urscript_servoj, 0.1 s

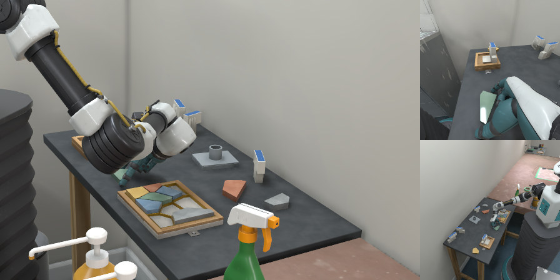R joints -13 44 103 90 -61 -18, 327 -268 18, -26 55 -79, 90 43 0, 60, tips 15 -4 125, 15 97 125, 7 43 74, -10 40 66, -21 39 59. Torso joints 457. Camera -1172 -1013 764, 88 30 -36, 34 -94 4
servoj([-0.2285, 0.7719, 1.7925, 1.5671, -1.0726, -0.3123])
rq_move(97)
set_thumb([0.015, -0.004, 0.125])
set_index([0.015, 0.097, 0.125])
set_middle([0.007, 0.043, 0.074])
set_ring([-0.010, 0.040, 0.066])
set_little([-0.021, 0.039, 0.059])
set_torso([0.457])

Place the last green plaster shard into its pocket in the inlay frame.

servoj([-0.2289, 0.7727, 1.7937, 1.5669, -1.0718, -0.3115])
rq_move(114)
set_thumb([0.015, 0.000, 0.125])
set_index([0.015, 0.091, 0.125])
set_ring([-0.010, 0.040, 0.065])
